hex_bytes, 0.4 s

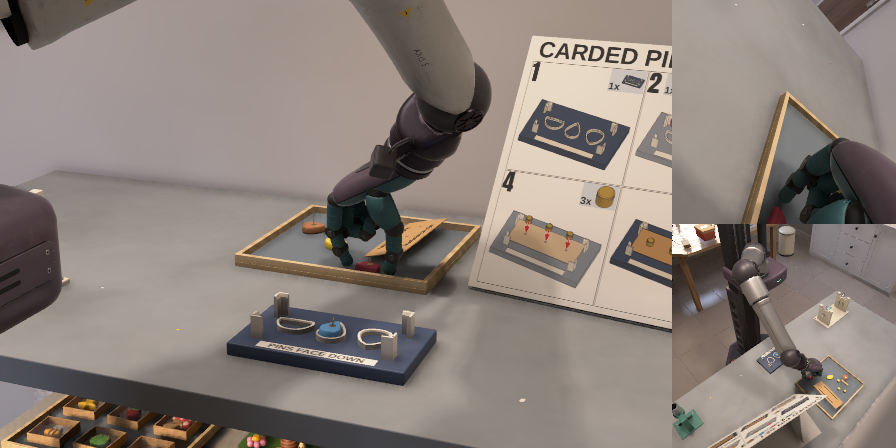R 34 403 1110, 9 99 14, -84 0 55, 26, tips 15 18 124, 15 75 126, 6 43 74, -10 40 66, -21 39 59. Base. Camera 426, 0 31 95, 100 0 0

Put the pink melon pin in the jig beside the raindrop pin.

8037FB806800800800D067FF8418018017B3801800800800800800800800800800800800800
